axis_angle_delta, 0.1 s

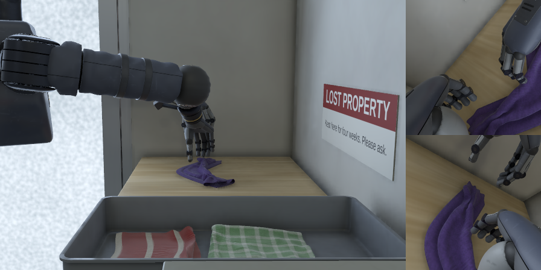R 594 96 67, 0 0 -100, 75 66 0, 71, tips 15 4 124, 21 90 125, 4 90 125, -13 90 122, -28 91 109. L 666 228 128, 0 0 -100, -69 73 0, 60, tips 15 -9 124, 21 -84 125, 4 -84 125, -12 -84 122, -28 -86 110. Base. Camera -65 -1179 355, 47 87 -15, 88 -47 0

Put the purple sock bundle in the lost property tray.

right position: 0.2 1.8 -0.1; rotation: 0.00 0.00 1.00 8.3; gripper: 7.0; thumb: 0.0 -0.1 0.0; index: 0.0 -0.1 0.0; middle: 0.0 -0.1 0.0; ring: 0.0 0.0 0.0; little: 0.0 0.0 0.0
left position: -0.5 0.3 1.1; rotation: -0.48 0.85 -0.21 0.1; gripper: 6.1; thumb: 0.0 0.0 0.0; index: 0.0 -0.1 0.0; middle: 0.0 0.0 0.0; ring: 0.0 0.0 0.0; little: 0.0 0.1 0.0
base: 0.0 0.0 0.0
